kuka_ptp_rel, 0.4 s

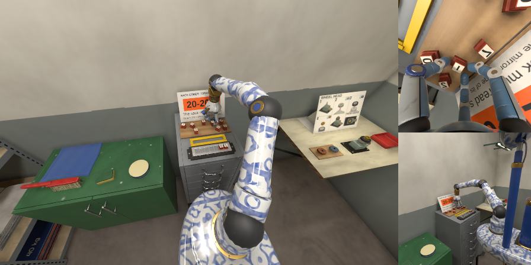R joints 33 50 50 71 -37 75 6, 620 -55 37, 1 1 -100, 99 16 1, 31, tips 0 -40 147, 13 8 147, -14 8 147. Torso joints 591. Base. Head -10 48. Camera 18 137 604, 66 -12 -74, -18 -98 0

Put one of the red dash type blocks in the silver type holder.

PTP_REL {A1 -0.05, A2 0.04, A3 -0.01, A4 -0.06, A5 -0.02, A6 0.03, A7 0.01}
GRIP(21.0)
SET_thumb({thumb_x 0.0, thumb_y 7.7, thumb_z 0.4})
SET_index({index_x -3.6, index_y -2.0, index_z 0.0})
SET_middle({middle_x 2.6, middle_y -1.5, middle_z 0.1})
